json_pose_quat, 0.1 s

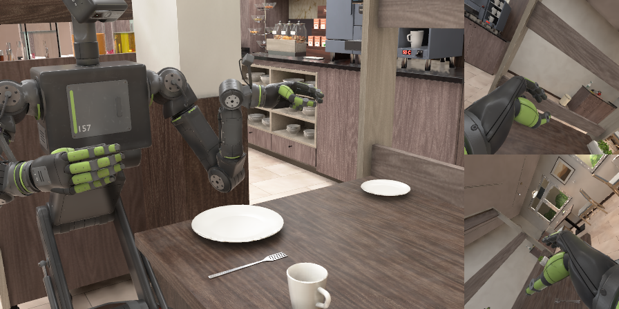R 545 -111 288, 4 99 15, 98 -7 17, 96, tips 15 -12 123, 21 106 124, 4 106 125, -13 107 122, -28 104 102. L 395 490 294, 84 47 -27, 44 -88 -18, 27, tips 15 -25 125, 24 -66 125, 7 -68 125, -10 -40 66, -21 -39 60. Camera 1435 -351 524, -84 47 -27, 50 87 -3
{"right": {"position": [0.545, -0.111, 0.288], "rotation": [0.475, -0.432, -0.490, -0.589], "gripper": 0.096, "thumb": [0.015, -0.012, 0.123], "index": [0.021, 0.106, 0.124], "middle": [0.004, 0.106, 0.125], "ring": [-0.013, 0.107, 0.122], "little": [-0.028, 0.104, 0.102]}, "left": {"position": [0.395, 0.490, 0.294], "rotation": [0.207, -0.786, -0.131, -0.567], "gripper": 0.027, "thumb": [0.015, -0.025, 0.125], "index": [0.024, -0.066, 0.125], "middle": [0.007, -0.068, 0.125], "ring": [-0.010, -0.040, 0.066], "little": [-0.021, -0.039, 0.060]}}

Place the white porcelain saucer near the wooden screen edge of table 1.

{"right": {"rotation": [0.475, -0.431, -0.491, -0.590]}, "left": {"position": [0.397, 0.509, 0.269], "rotation": [0.225, -0.828, -0.099, -0.504], "gripper": 0.022, "thumb": [0.015, -0.028, 0.124], "index": [0.024, -0.065, 0.125], "middle": [0.006, -0.065, 0.125]}}
